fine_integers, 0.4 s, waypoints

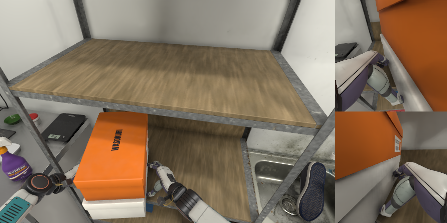R 536 47 40, 28 69 -66, 93 -3 37, 93, tips 10 -10 121, 18 104 118, 4 105 123, -13 106 120, -28 101 98. L 538 252 50, 4 -57 -82, -100 0 -5, 93, tips 11 10 122, 17 -105 118, 4 -105 123, -12 -106 119, -28 -102 98. Camera 112 -6 720, 78 -5 -62, -6 -100 0
53612,4721,3957,-17422,-19856,-11296,9310,995,-982,12146,1788,10449,11839,433,10526,12313,-1275,10558,11963,-2841,10145,9847,53822,25199,4965,18719,-19126,6435,9310,1051,1040,12152,1668,-10462,11821,369,-10527,12282,-1247,-10575,11933,-2824,-10177,9825

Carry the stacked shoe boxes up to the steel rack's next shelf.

53624,5461,5012,-17313,-19848,-11316,9310,2060,-983,12266,2293,10245,11941,459,10527,12258,-1269,10553,11965,-2840,10183,9881,53709,24452,5817,18532,-19188,6435,9310,2031,943,12226,2433,-10239,11959,398,-10490,12291,-1257,-10562,11937,-2837,-10149,9843
